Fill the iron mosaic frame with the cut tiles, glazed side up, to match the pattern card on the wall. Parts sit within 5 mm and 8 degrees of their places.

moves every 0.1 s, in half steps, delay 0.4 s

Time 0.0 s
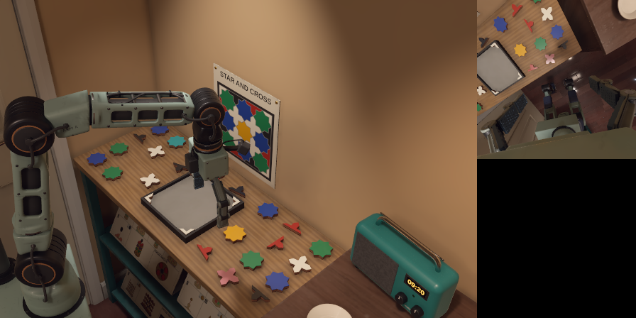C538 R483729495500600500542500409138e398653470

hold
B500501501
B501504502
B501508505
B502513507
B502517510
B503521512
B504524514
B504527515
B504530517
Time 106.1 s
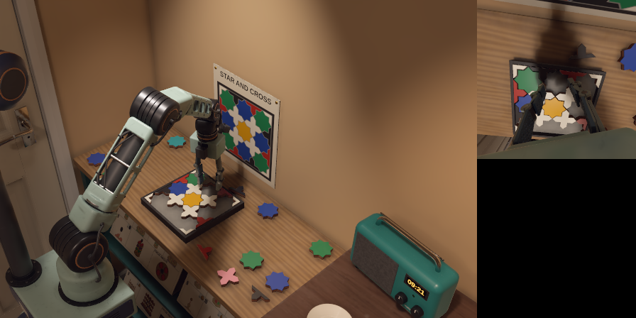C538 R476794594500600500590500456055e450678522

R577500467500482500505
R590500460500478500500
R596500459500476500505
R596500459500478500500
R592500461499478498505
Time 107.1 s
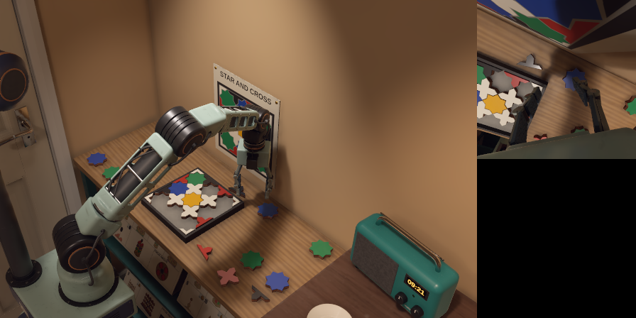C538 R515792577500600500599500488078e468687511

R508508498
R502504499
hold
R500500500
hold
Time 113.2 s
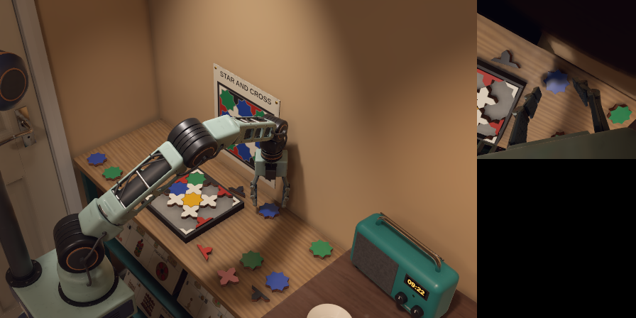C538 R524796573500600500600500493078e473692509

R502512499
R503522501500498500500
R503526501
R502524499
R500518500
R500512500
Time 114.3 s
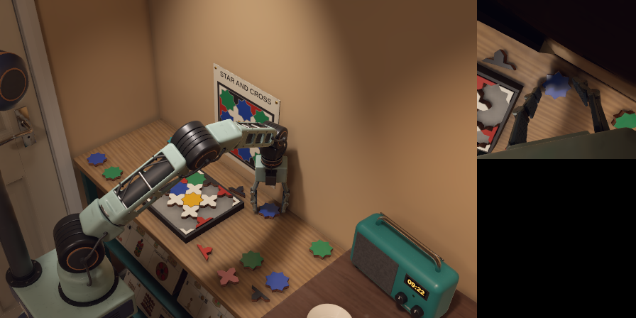C538 R524803574500600500600500494078e474694511

R500500500
hold
hold
hold
R500488500
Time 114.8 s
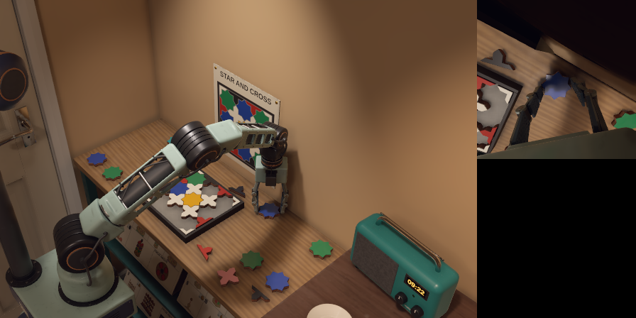C538 R524803573500600500600500494065e474695510

R498474501
R495460503
R487456505500502500500
R472458511498506501500
R456466520498510501500
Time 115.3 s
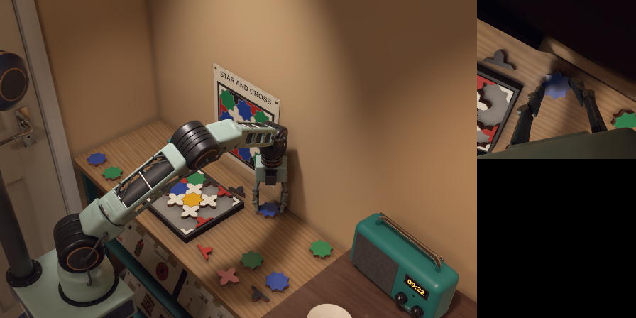C538 R524800574500600500600500494065e474693510

R436476528500516500500
R420484533500520500500
R408492539500522500500
R401498543499522503500
R401502543499524503500
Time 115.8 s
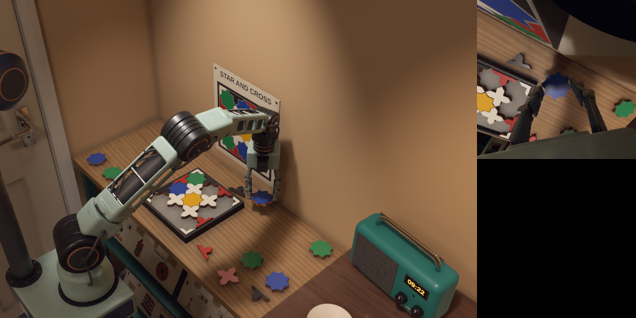C538 R516791577500600500599500488065e469688510

R408504539500522500500
R421508534500518500500e472490520
R431514529501514502500
R454518521501510502500
R468516513
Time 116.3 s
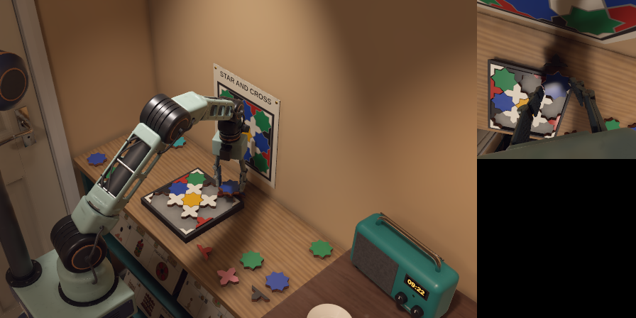C538 R488790589501600500594499465065e455678518

R483512507500502500500
R495508503
hold
hold
hold
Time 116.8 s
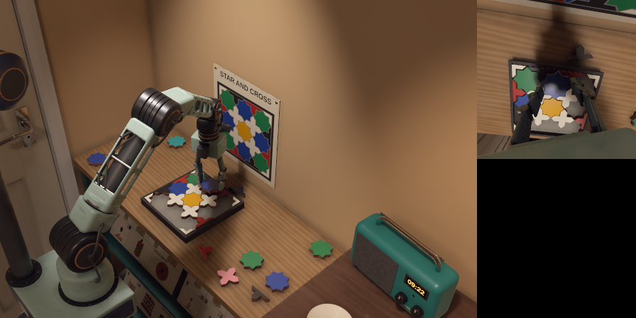C538 R476794594500600500590499457065e451678522

R499504498
R499506498
R499508498
R500510500
R500512500
R500510500
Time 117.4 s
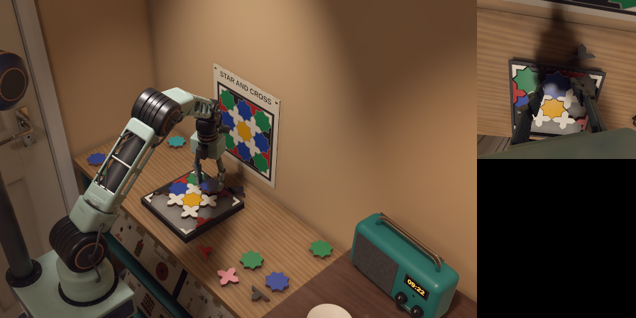C538 R476795594500600500590500457065e451679522

hold
R500502500
hold
hold
hold
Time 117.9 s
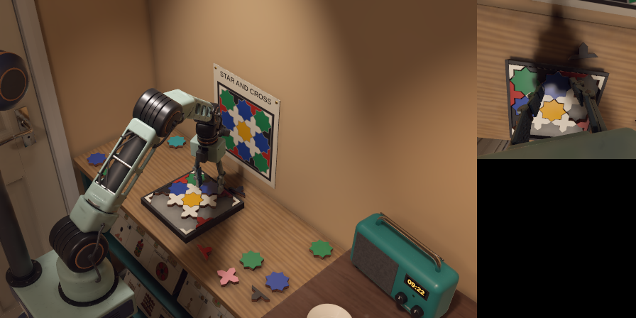C538 R476798594500600499590499457065e452680523

R500500500500500500510
R500500500500500500506
hold
hold
R503492501
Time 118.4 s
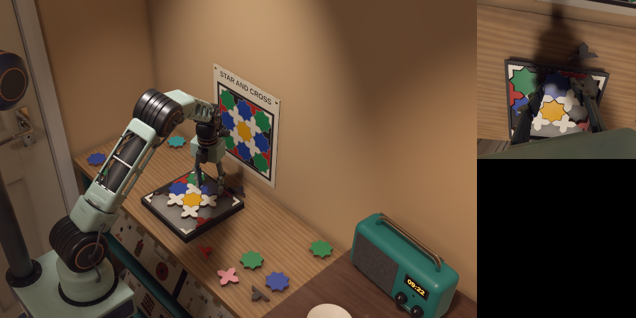C538 R476798594500600500590499457067e452680523

R508480502
R519470506502504499487
R533464507502508499500
R551470511504512498480
R568488515506516499500
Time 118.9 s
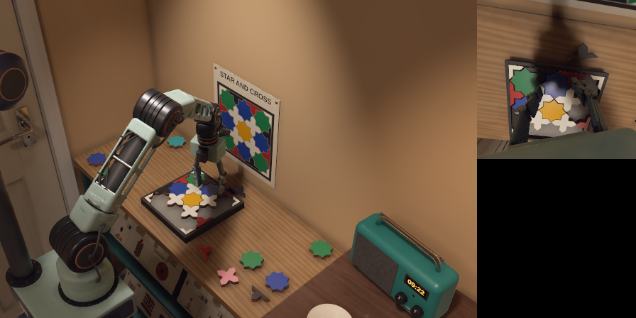C538 R476797594500600500590499457071e452680523

R573506517506516499481
R570514516505514497500
R555518513504512495500
R537518509503508496500
R521516505
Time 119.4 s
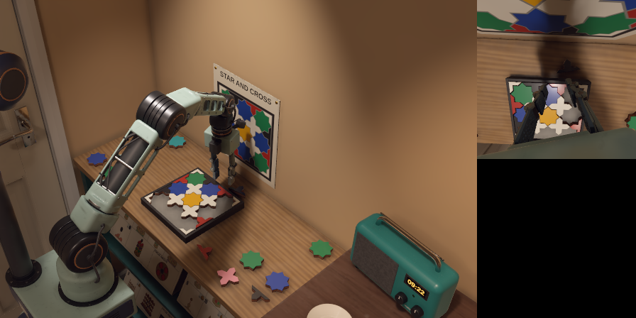C538 R490791597502600503585500448044e454681522

R511510503
R504506503
hold
hold
hold
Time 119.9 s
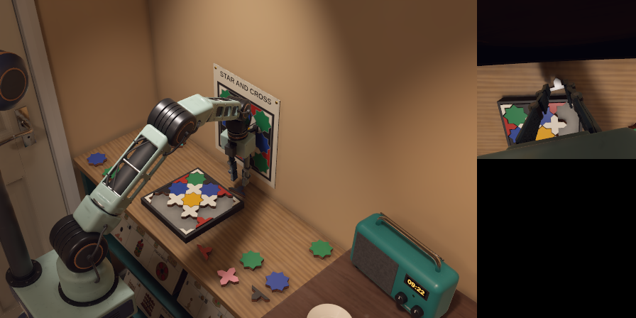C538 R501795599504600505581500442033e459688525

R500512500
R502524499500502500500
R502530499
R500526500
R500520500
R500512500
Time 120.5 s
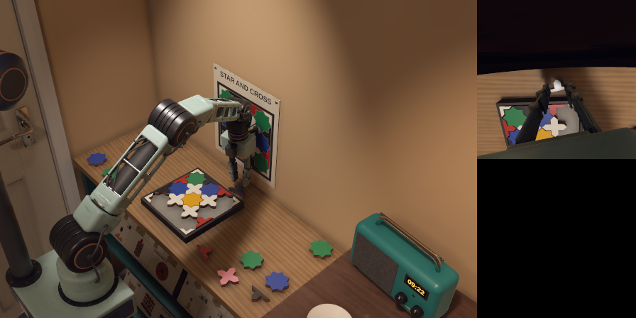C538 R501797600504600505581500442033e460689526

R500506500
R500502500502500499477
hold
R502500499500500500500
hold
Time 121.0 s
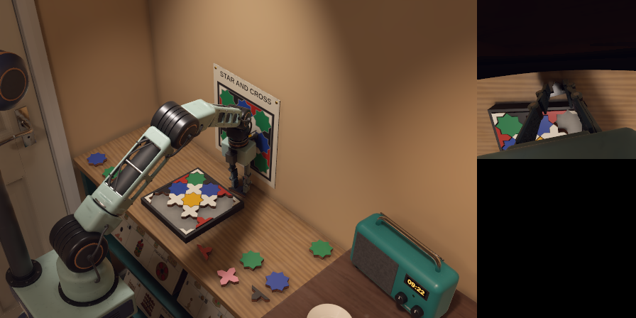C538 R501803600504600505581500441033e461691527

R500500500
hold
R500498500
R500488500
R500474500
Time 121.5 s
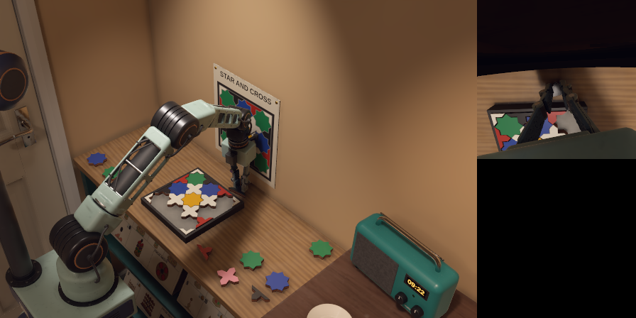C538 R501803600504600505581500441020e461691527

R500464500
R497458499
R493460495
R486466487500502500500
R471476477500504500500e487468475
R456482465498506501500
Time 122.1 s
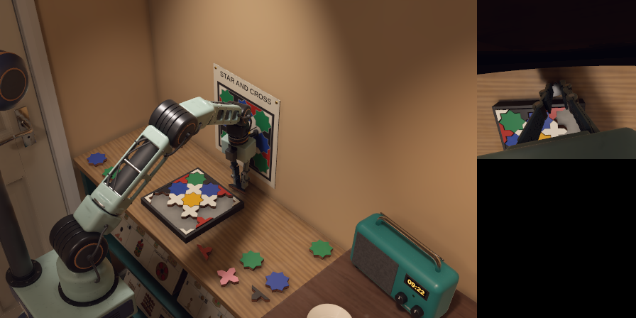C538 R501798600504600505581500441019e460689526

R435492449498508501500
R417498436498510501500
R405500422498512501500
R400500418498512501500
R398502419499512503500
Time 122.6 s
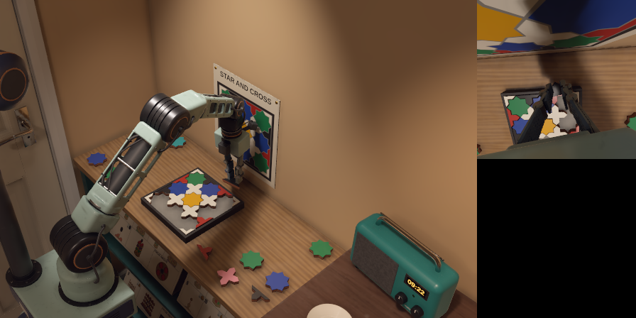C538 R493790593505600505579500438019e453677518

R405504422499512503500
R418512433496510502500
R432516446496508502500
R452518463
R468518474499504503500
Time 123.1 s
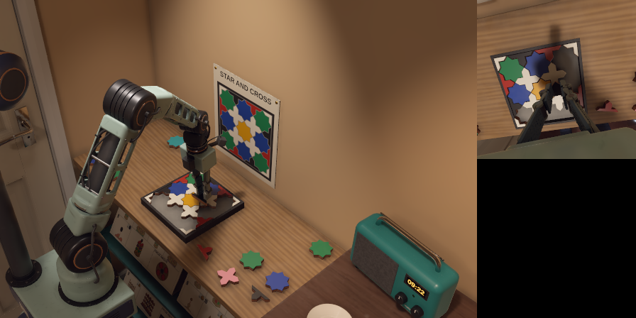C538 R469789574506600506572500430019e438663507

R483514486
R493508495
R497504499
hold
hold
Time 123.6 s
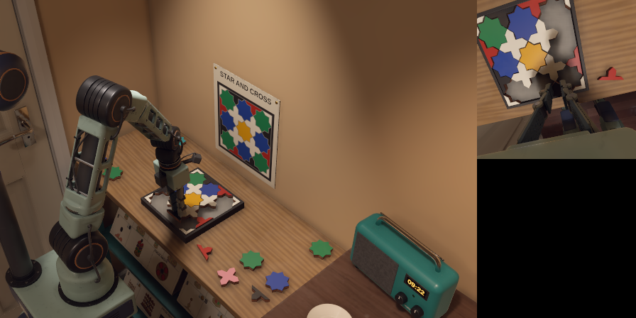C538 R453793561505600504567500426019e428658502

hold
R503504501
R504508503502498499500
R501514502
R500516500
R500516500
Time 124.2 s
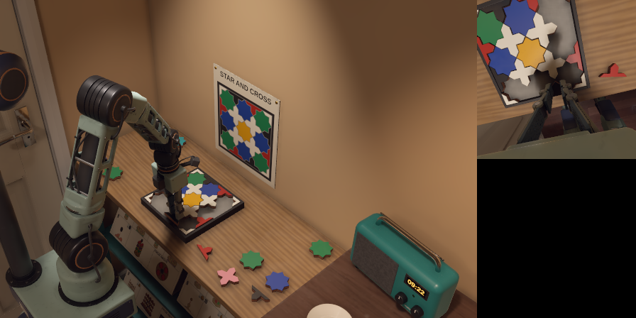C538 R452795560505600504566500425019e428658502

R500514500
R500510500
hold
R500506500
hold
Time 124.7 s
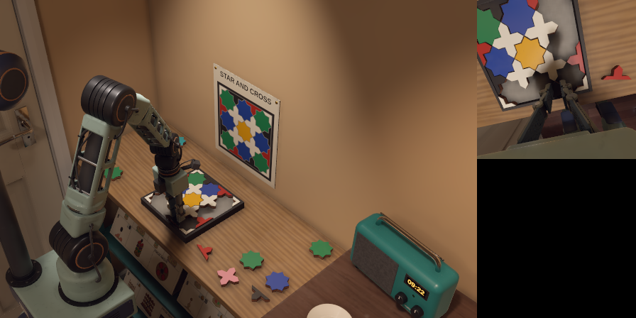C538 R452799560505600505567500426019e430660505

hold
R500502500500500500510
R500498500500500500507
R500486500
R502474499
R505464493
R511460487
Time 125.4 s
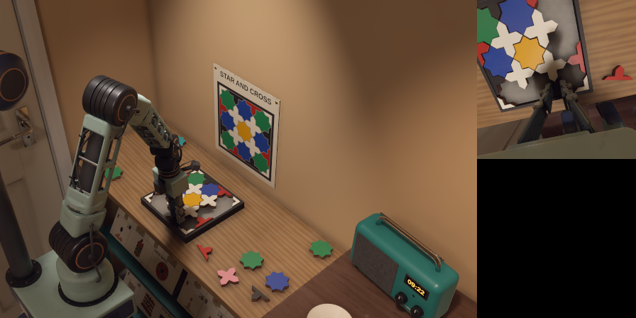C538 R452799560505600505567500426020e430660505

R523472471498500501500
R537488455
R553498434498500501500
R565500419498500501503
R574500407496500502500
